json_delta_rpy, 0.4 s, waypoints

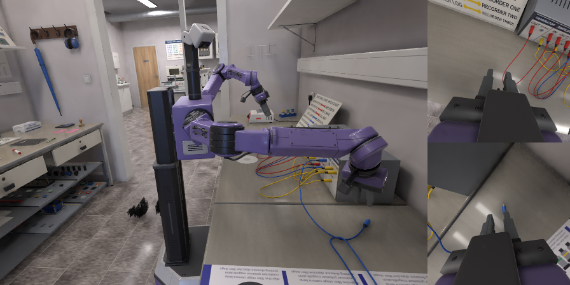R 552 -541 93, 30 29 -91, 68 -74 -1, 23. L 428 130 223, 43 1 -90, 0 -100 -1, 26. Base. Camera 126 -1136 486, 0 95 -31, 100 -2 -6

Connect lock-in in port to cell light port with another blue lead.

{"right": {"position": {"x": 11.2, "y": -11.1, "z": -19.4}, "rotation": {"roll": -0.4, "pitch": -0.3, "yaw": 0.9}}, "left": {"position": {"x": -0.4, "y": 0.1, "z": 0.1}}, "base": {"forward": 0.1, "left": 0.0, "turn_left": 0.0}}
